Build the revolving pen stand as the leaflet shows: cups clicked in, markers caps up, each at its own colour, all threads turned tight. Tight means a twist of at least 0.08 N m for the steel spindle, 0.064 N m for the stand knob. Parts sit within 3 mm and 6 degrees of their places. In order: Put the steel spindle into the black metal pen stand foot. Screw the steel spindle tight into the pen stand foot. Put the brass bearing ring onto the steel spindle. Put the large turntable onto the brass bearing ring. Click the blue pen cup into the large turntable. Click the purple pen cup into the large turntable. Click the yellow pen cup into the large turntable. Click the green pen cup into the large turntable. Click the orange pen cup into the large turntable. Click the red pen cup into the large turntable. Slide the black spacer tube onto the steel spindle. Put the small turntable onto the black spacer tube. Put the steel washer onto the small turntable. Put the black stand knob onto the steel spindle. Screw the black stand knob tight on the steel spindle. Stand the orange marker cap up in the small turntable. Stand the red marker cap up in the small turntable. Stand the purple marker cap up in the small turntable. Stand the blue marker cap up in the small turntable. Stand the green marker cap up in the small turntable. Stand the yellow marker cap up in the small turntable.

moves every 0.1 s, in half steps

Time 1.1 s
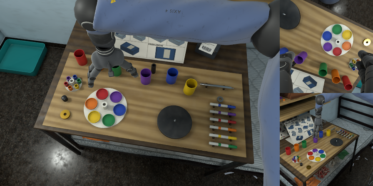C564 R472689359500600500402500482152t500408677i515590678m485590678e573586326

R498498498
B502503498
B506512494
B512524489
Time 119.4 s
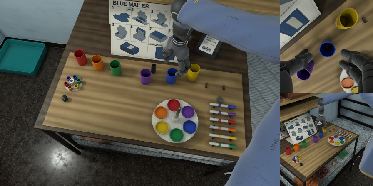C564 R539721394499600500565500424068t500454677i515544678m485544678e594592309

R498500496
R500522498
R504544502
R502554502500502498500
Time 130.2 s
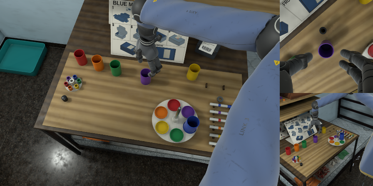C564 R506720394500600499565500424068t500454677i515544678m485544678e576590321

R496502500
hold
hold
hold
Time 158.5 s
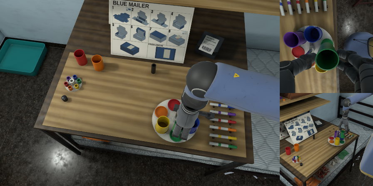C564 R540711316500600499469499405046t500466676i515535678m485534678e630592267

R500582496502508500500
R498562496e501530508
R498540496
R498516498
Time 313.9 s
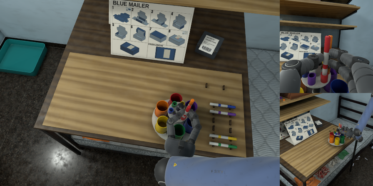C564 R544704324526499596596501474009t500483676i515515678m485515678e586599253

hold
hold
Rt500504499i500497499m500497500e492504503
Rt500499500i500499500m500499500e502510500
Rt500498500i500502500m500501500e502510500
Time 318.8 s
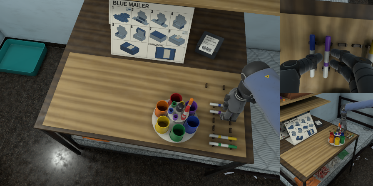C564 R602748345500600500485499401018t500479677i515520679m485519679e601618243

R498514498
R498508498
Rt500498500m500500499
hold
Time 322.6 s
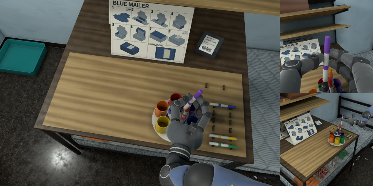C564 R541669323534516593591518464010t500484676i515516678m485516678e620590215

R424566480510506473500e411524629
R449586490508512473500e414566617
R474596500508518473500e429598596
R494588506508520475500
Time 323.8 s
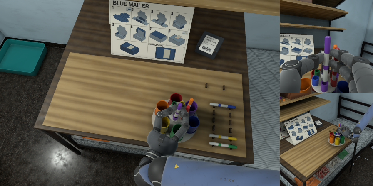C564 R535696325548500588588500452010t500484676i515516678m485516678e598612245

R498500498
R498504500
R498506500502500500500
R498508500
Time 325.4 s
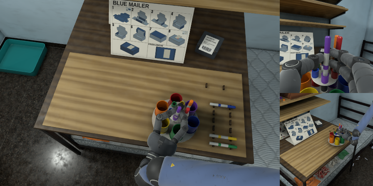C564 R535704325548499588588500452010t500484676i515516678m485516678e596617248

hold
hold
hold
hold
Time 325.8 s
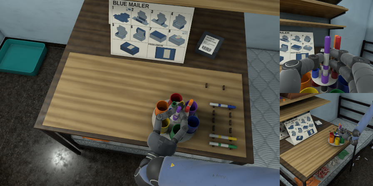C564 R535704325548499588588500452010t500484676i515516678m485516678e595617248

hold
hold
hold
R502496496500496500500e500486502
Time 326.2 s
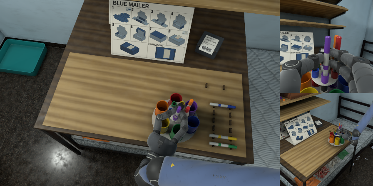C564 R535704325547499588588500453010t500484676i515516678m485516678e595617248

R510496493500490500500e496468502
R516498493500486500500e485446511
R520498495500486500500e471434518
R522498498498486500500e461432521
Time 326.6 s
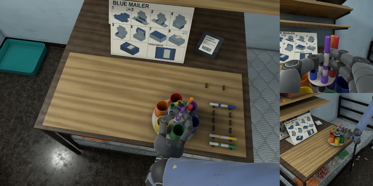C564 R539704324537499593593501463010t500484676i515516678m485516677e592606250

R524498502498486500500e458436525
R522498504500488500500e469468518
R516498505500490500500e486502507
R510498505498494500500e500510502
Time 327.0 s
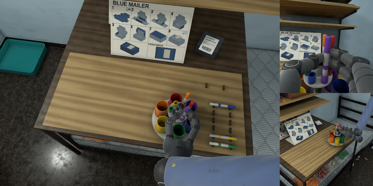C564 R543704325526500596596501474010t500484676i515516678m485515677e584597255

R506496506500498500500e502512500
R502496504e500510500
Re502508500
hold
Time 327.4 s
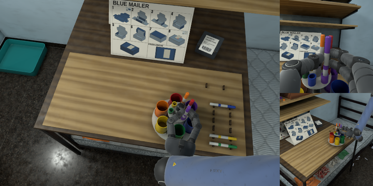C564 R544704325526500597597501474009t500484676i515516678m485516677e585597254

hold
hold
hold
hold
R498496498500500500500
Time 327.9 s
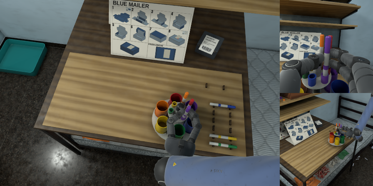C564 R544704325526500597597501474009t500484676i515516678m485516677e585598254

hold
hold
hold
hold
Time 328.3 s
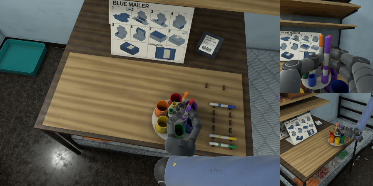C564 R545704325526500597597501474010t500484676i515516678m485516677e585598254

R496498500t500503499i500497499m500498499
R496498502t500499500i500501500m500501500
Rt500498500i500502500m500502500
Rt500496500i500502500m500502500
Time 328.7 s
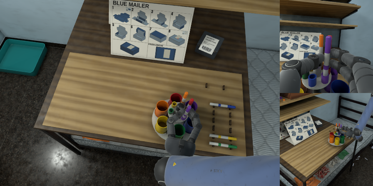C564 R544704325526500597597501474012t500484676i515518678m485518678e585598254

hold
R496498500
R493498488e514516495
R488498473t500496502m500499500e539540479
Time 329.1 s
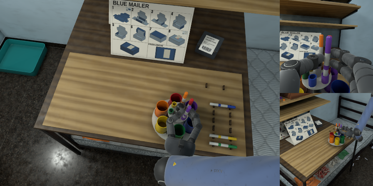C564 R544704325526500597597501474015t500482675i515519678m485519678e587599253

R487494459496502506500t500497502e553544462
R486488451491504519500t500498501m500500501e561528453
R484474451486504529500m500501500e556502448
R485454459487504537500m500501500e547460452
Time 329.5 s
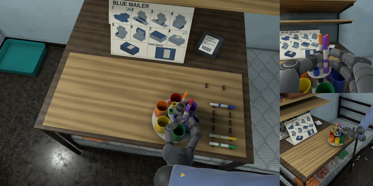C564 R542701315528510595595512470018t500479677i515519678m485519678e602606241

R494438478489508537500e536430449
R506430500489510535500
R523440516488512533500
R538460529490514527500e487390481
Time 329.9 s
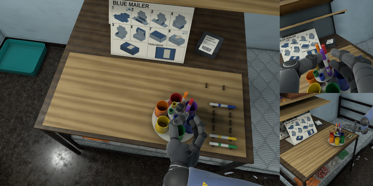C564 R545689315531526591586533461018t500479677i515519678m485519678e614596226

R547474539488514523500e473372492
R558478550483516519500e513430457
R572488553477518520500e561520423
R588492558476520524500e567554425
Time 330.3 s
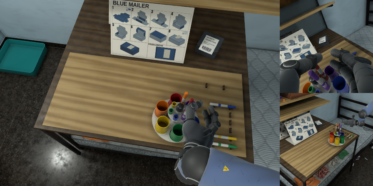C564 R559686325537542583574541446018t500479677i515519678m485519678e617585219

R597494563474520524500e540530451
R595506567470520524500
R587522568466522527500
R577554559462524529500
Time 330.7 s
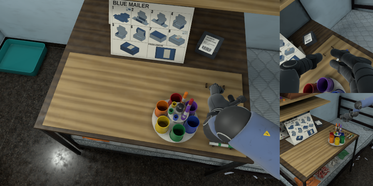C564 R581690340539566564555539426018t500479677i515519678m485519678e620588214

R564580545458524531500
R553600536456526533500e461540567
R542604531458530535500
R532594526464532533500
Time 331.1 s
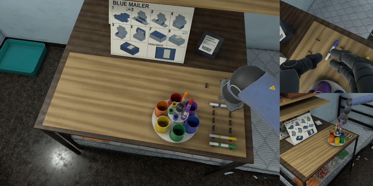C564 R594712348529590532530523407018t500479677i515519678m485519678e612596228

R530586522468534532500e436546581
R528576520474536530500e433544575
R528568520480538530500
R525568516484536527500
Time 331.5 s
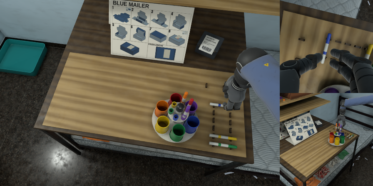C564 R600731352510599506499506400018t500479677i515519678m485519678e599607244

R521558512489528519500
R515544509495518510500
R506520502498508504500
hold
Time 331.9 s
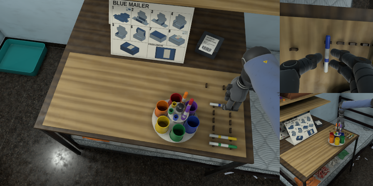C564 R604741355500600499484499401018t500479677i515519678m485519678e592618251

hold
hold
hold
hold
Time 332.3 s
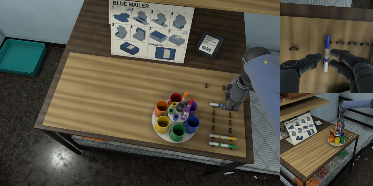C564 R604741355500600500484500401018t500479677i515519678m485519678e592618251

R498498500
hold
R498496498
hold
hold
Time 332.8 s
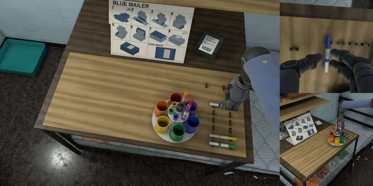C564 R604741355500600500484500401018t500479677i515519678m485519678e591618251

R498506494
R497516492
R495522492
R496522496
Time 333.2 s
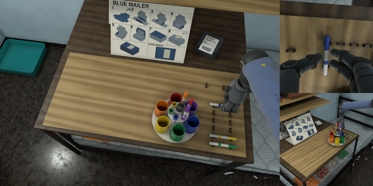C564 R604745354500600500484500401018t500479677i515519678m485519678e592620251

R498520498
R498518498
R498514496
R498508496
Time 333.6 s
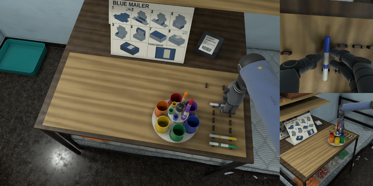C564 R604750354500600500484500401018t500479677i515519678m485519678e591624251

R498502498
hold
hold
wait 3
R498494496
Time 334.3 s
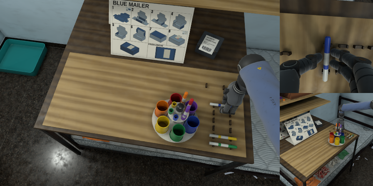C564 R604750354500600500484500401018t500479677i515519678m485519678e590624251

hold
hold
R496496496
hold
Rt500505500i500495500m500496500
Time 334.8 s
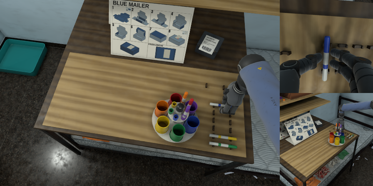C564 R603750354500600500484500401018t500479677i515519678m485519678e591624251

Rt500506500i500494500m500495500
Rt500506500i500494500
Rt500501500i500499500m500499500
Rt500504498i500497498m500498499
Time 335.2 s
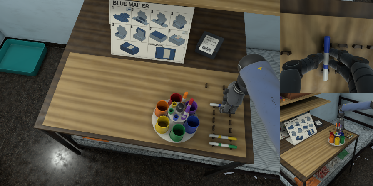C564 R603750354500600500484500401011t500482678i515516679m485517678e591624251

Rt500507497i500495497m500496498
Rt500509496i500493497m500494497
Rm500494498
hold
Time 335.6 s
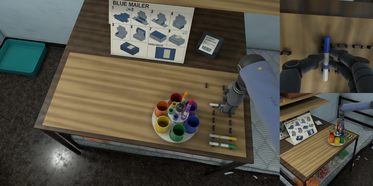C564 R603750354500600500484500401009t500484676i515515678m485516678e591624251

hold
R498490498
R496470496502496498500
R491446493504488496500
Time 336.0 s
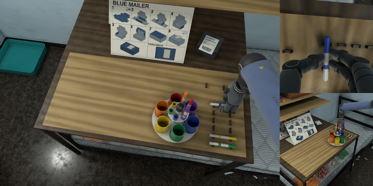C564 R603746354501600501487501401009t500484676i515515678m485516678e592622250

R483424489511472487500e547464462
R477414484519458481500e571468435
R475404484522452476500e575468424
R471396484528450472500e569460425
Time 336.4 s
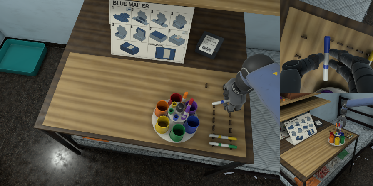C564 R599726351514597518520515403009t500484676i515515678m485516678e607612236

R467388484532452470500
R462388479536456469500
R462382477538460469500
R464378479540466467500
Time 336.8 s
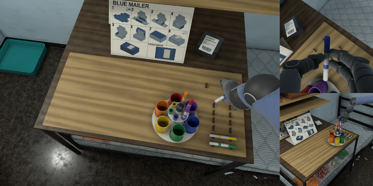C564 R592701348526582550555530422009t500484676i515515678m485516678e621600217

R464378481542472469500e542472423
R462380481542478469500e537480427
R456384477542482469500e529486438
R440400470538484469500
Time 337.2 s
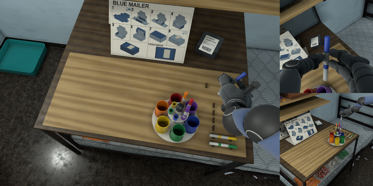C564 R583674344533555577574535443009t500484676i515515678m485516678e629594202

R419418462536486469500
R398452453530486472500
R388482448526486472500e497512514
R386498450522488472500e484500533
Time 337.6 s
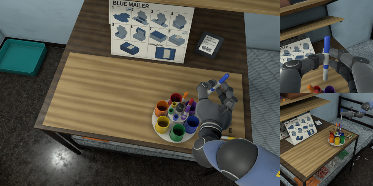C564 R562665334533530589587528459009t500484676i515515678m485516678e629594201

R388504452518492475500e462472557
R392512454514494477500e440446583
R396518454512496479500e427452598
R413540462512502479500e426492612
